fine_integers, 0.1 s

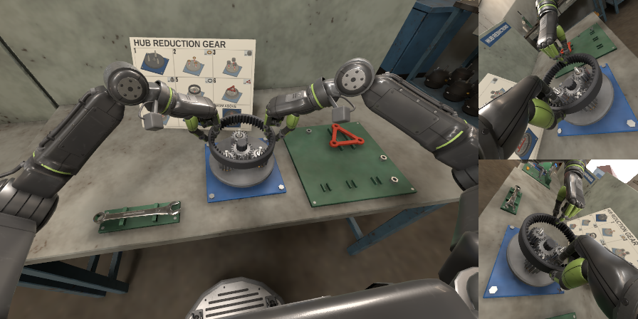R 468 -161 126, 6 16 -98, 39 90 17, 2, tips 16 33 124, 16 56 125, 6 45 63, -10 43 56, -22 42 51. L 486 5 131, 6 -16 -99, -28 94 -17, 1, tips 14 -35 124, 16 -57 125, 7 -45 63, -10 -43 56, -22 -42 51. Base. Head -9 50. Camera 101 -12 488, 63 -10 -77, -16 -99 0
46767,-16139,12588,6260,30352,2681,232,1594,3289,12393,1612,5551,12525,646,4490,6271,-1015,4280,5573,-2166,4173,5106,48607,525,13118,-4443,30664,-2619,134,1385,-3491,12364,1595,-5725,12485,661,-4527,6298,-1038,-4301,5569,-2207,-4204,5087,0,0,0,-1569,8742

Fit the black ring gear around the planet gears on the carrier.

46693,-16204,11456,6242,30341,2752,0,2010,6233,11079,2203,2694,11029,642,4497,6271,-1035,4305,5526,-2097,4162,5081,48628,435,11999,-4485,30677,-2650,0,2442,-6339,11060,2155,-3147,11196,657,-4535,6300,-1067,-4240,5594,-2146,-4138,5059,-9,-7,0,-1565,8740
